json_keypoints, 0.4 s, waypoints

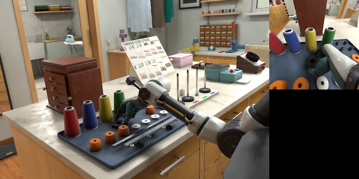R 638 -193 18, 32 49 -81, 83 -55 0, 35, tips 16 12 124, 15 80 125, 6 44 72, -10 41 64, -21 39 59. Base. Camera 65 473 416, 56 -77 -29, -82 -57 -7
{"arm": {"points": [599.0, -251.7, 115.4, 614.8, -178.0, 18.0, 660.8, -208.5, 18.0], "thumb": [15.7, 11.7, 124.2], "index": [15.2, 80.3, 125.4], "middle": [6.3, 43.6, 72.4], "ring": [-9.8, 40.5, 64.4], "little": [-21.0, 38.9, 58.6]}, "base": [0.0, 0.0, 0.000]}

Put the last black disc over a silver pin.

{"arm": {"points": [597.8, -254.3, 125.2, 620.3, -185.0, 27.8, 653.2, -207.0, 27.8], "thumb": [15.8, 27.9, 122.2], "index": [16.3, 65.1, 123.4], "middle": [6.3, 43.6, 68.5], "ring": [-9.8, 40.5, 60.0], "little": [-20.3, 38.9, 54.7]}, "base": [0.0, 0.1, 0.000]}
